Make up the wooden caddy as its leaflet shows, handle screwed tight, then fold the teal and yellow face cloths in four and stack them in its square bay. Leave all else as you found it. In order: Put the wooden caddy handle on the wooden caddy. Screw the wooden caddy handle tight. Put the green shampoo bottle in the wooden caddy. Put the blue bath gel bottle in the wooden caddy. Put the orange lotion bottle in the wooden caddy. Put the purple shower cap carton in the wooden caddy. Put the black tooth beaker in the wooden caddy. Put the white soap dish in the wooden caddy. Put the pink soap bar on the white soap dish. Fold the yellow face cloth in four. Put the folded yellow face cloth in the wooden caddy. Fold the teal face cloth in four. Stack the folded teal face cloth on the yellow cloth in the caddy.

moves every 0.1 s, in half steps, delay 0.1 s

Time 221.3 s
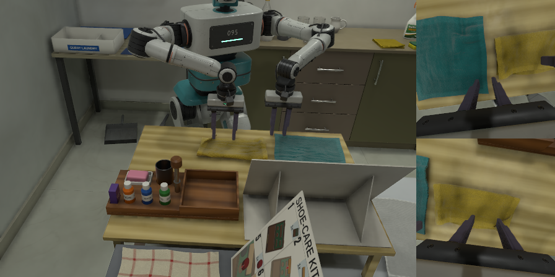C534 R524688532500600501400500506064e453599540 L578687541499600500400499507036e620610603

R544500474 L606494504
R522498486 L606492504
L606492506
L606492506
L606492504500502498500
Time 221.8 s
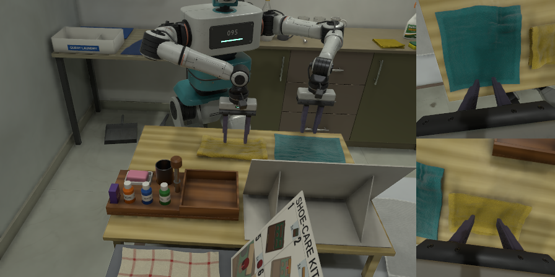C534 R530688528500600500400500506064e459600539 L608685543499600500400499507036e631611614

L602492504
L594494504
L572496504
L550496502
L524498502
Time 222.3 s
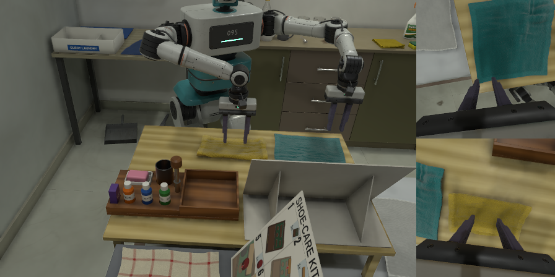C534 R530688528500600500400500506064e459600539 L630683544500600500400500508036e635611619

L506500500
hold
hold
R500512500
R498522502
R498526502498500502500 L500500500
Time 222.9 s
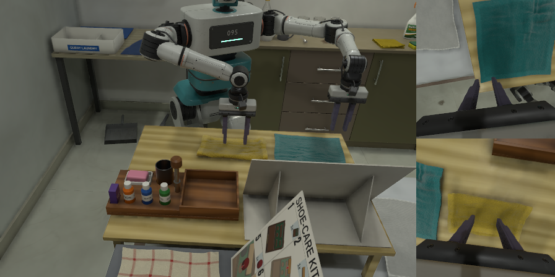C534 R530691528500600500400500506064e459601539 L631683544500600500400500508036e635611619

R500528500
R500524500500500500500
R500518500
R500512500
R500510500
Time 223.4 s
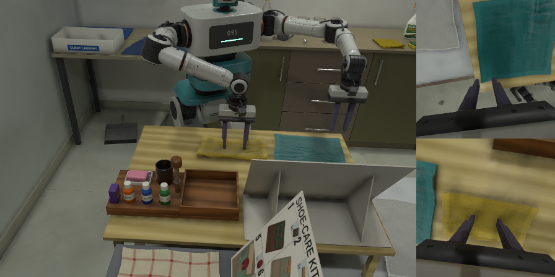C534 R530696528500600500400500506064e460604539 L631683544500600500400500508036e635611619

R498510500
hold
R500508500500500500490
R500508500500500500490
R500508500500500500490
hold
R498508500502500502497
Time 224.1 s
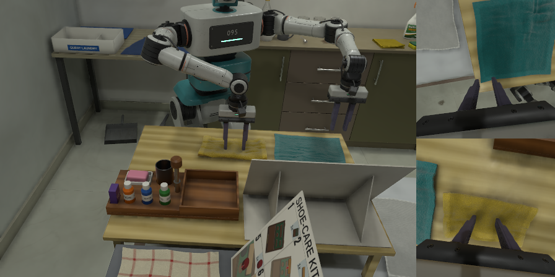C534 R530696528500600499400500506054e460604539 L631683544500600500400500508036e635611619

hold
R498508500500500500500
R496508500500500500490
R496508500500500500490
R498506502500500502497
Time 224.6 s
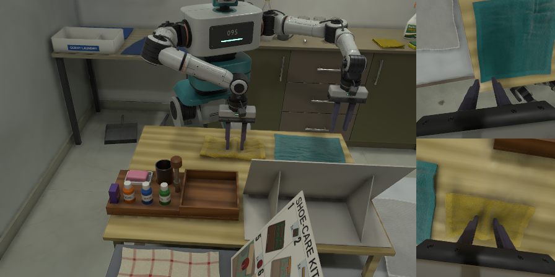C534 R530696528500600499400500506042e460604539 L631683544500600500400500508036e635611619

hold
R498508500502500500497
hold
R498508502500500500490
hold
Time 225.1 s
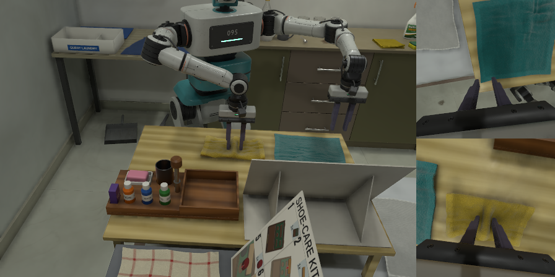C534 R530696528500600500400500506027e460604539 L631683544500600500400500508036e635611619

R496508502500500502497
hold
R498508502502500502490
hold
R498506500
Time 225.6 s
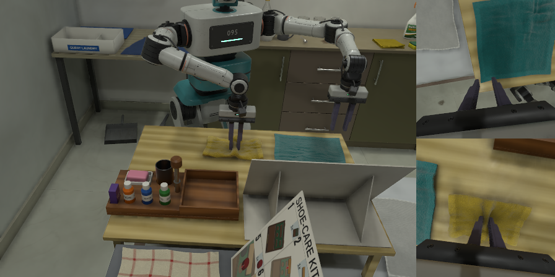C534 R530696528499600499400499506017e460604539 L631683544500600500400500508036e635611619

hold
R498508500500500500492
R498508502500500500492
R498508502500500500494
R498508500502500500494
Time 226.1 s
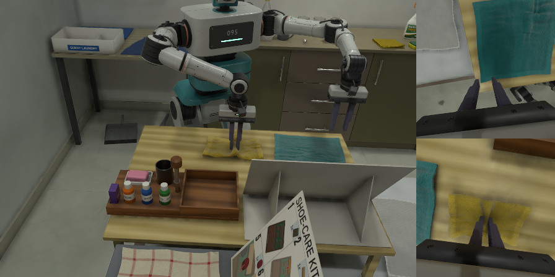C534 R530696528500600499400500506012e460604539 L631683544500600500400500508036e635611619

R498508500502500500494
R498508502500500500494
hold
hold
R498486502
